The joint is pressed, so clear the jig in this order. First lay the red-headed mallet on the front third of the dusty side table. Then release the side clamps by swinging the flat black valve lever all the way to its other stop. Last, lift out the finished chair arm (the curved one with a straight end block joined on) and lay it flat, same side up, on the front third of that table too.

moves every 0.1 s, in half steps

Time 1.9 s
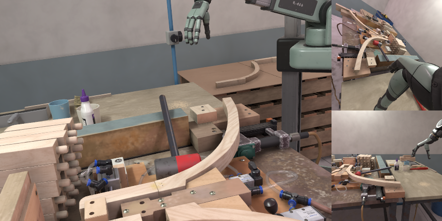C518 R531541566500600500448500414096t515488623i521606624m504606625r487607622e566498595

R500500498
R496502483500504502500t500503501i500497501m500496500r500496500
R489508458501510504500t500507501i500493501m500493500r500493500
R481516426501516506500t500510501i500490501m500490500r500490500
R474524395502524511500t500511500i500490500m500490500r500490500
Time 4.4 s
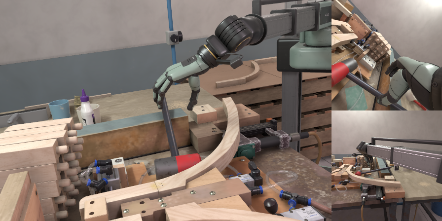C518 R502570456471594517405475481066t515506624i521587626m504588625r488588622e558528478

R470564386
R476558404500506502500
R483542434
R490526463
R496510483
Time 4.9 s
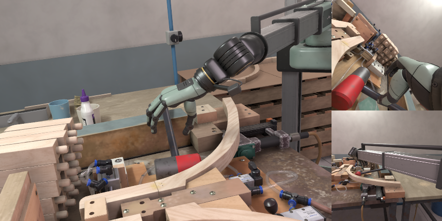C518 R498579441471594518405473484066t515506624i521587626m504588625r488588622e553537460

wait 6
R498498501
hold
hold
hold
R500502500t500501500i500501500
R503524497t500505500i500498500m500496500r500496500
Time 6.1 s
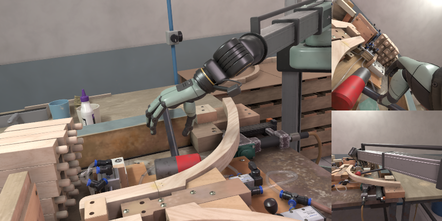C518 R497579441471594518405473484066t515507624i521587626m504588625r488588622e553537460

R506548493502500499500t500506500i500496500m500495500r500495500
R507572489503502497500t500506500m500495500r500495500
R505582487503502495500t500505500i500496500m500495500r500495500
R503578486t500504500i500496500m500495500r500495500
R503568486t500504500i500496500m500495500r500495500
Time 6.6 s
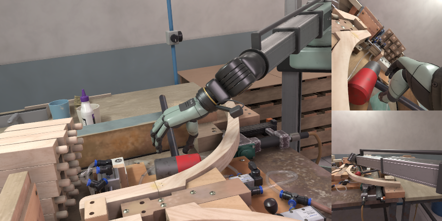C518 R498592439473594520404476484050t515515624i521581626m504579625r488579622e553547457

R503544488t500504500i500495500m500495500r500495500
R502524492i500495500m500495500r500495500
Rt500503500i500495500m500495500r500495500
Rt500503500i500494500m500495500r500495500
Rt500504500i500494500m500495500r500495500
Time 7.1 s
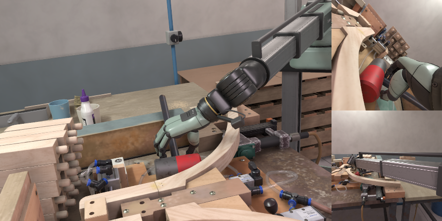C518 R499597437473594520404476485037t515520624i521573626m504571625r488571622e553552455

Ri500494500m500495500r500495500
Rt500504500i500494500m500495500r500495500
Rt500504500i500494500m500495500r500495500
Rt500504500i500494500m500495500r500495500
Rt500504500i500493500m500495500r500495500
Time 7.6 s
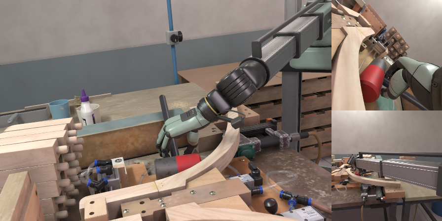C518 R499597437473594520404476484023t515525624i521563626m504563625r488563622e553552455

Rt500504500i500493500m500495500r500495500
Rt500504500i500493500m500495500r500495500
Rt500504500i500493500m500495500r500495500
Rt499505500i500497499m500494500r500499500
Rt499500500i500499499m500494500
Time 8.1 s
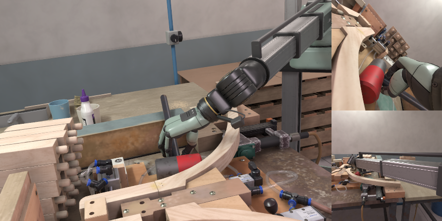C518 R499597437473594520404476484011t515530625i521556626m504556626r488558622e553552455

Rm500497500
R500494502t501508498i500493498m500499498r500498499
R498470508t502516496i499489497m500498498
R498442516t502521493i499487496m500496497r500497499
R496402532m500495497
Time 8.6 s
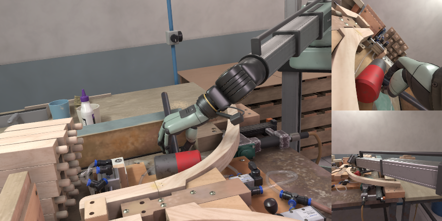C518 R498593438473594520404476484008t516532624i521554626m504555625r487557621e553550456

R495376548t501519494i499487495m500494497
R492364570498502501500
R488372592496504501500m501495498
R483396615494506501500
R478424635494508501500
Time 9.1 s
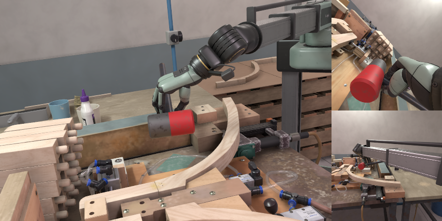C518 R496572453473595518404475487007t516532624i521554626m504554625r487557621e552531468

R477456649494510499500
R476476655492510500500
R475490656492510500500
R475496658492510500500
R475498658492512500500
